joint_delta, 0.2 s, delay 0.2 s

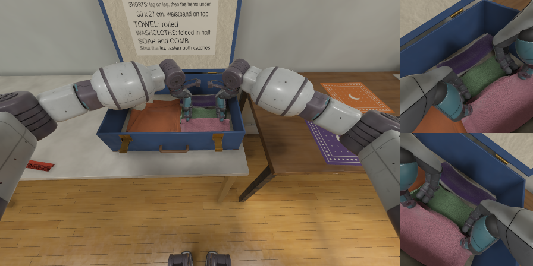R joints 85 38 -71 97 60 -84 52, 706 -108 54, -43 0 -90, 90 6 -43, 15, tips 21 40 153, 30 75 154, 6 75 154. L joints 93 37 -83 96 65 -76 59, 708 62 56, -42 -7 -90, -91 7 42, 16, tips 21 -40 153, 30 -76 155, 6 -77 155. Torso joints 473. Base. Head 0 54. Camera 192 0 624, 58 0 -81, 0 -100 0

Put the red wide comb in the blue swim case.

R500499500497500500498510t500495500i500505500m500505500 L504499495497504503499508t500503500i500495500m500496500
